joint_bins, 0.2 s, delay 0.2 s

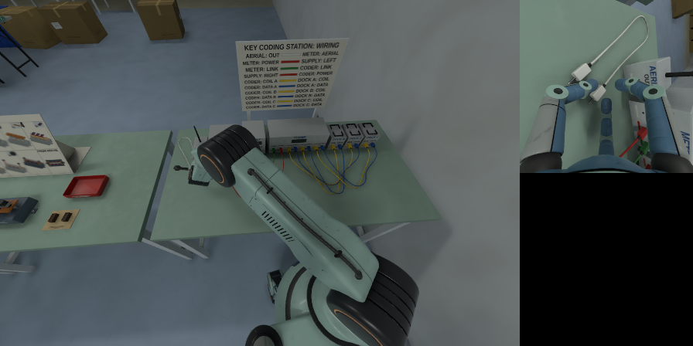R joints -37 63 82 47 -23 26, 614 407 42, 71 22 -67, 58 -73 37, 29, tips 0 -23 146, 20 12 146, -19 11 146. Torso joints 307. Base. Head -11 56. Camera 39 196 767, 54 -11 -83, -19 -98 0

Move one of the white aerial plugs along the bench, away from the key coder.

132 130 126 115 130 138 53 128 128 128 128 128 128 128 128 128 128 128 128 128 128 128
